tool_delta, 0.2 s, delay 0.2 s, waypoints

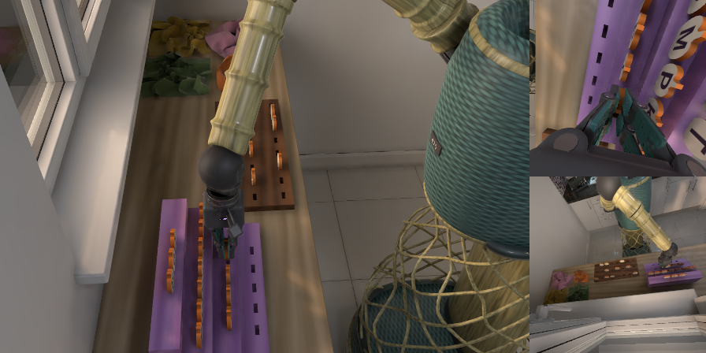R -75 913 742, 0 100 1, -100 0 -6, 7. Camera 1026, 1 69 72, 100 -1 0

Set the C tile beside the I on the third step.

R500500506501501498493
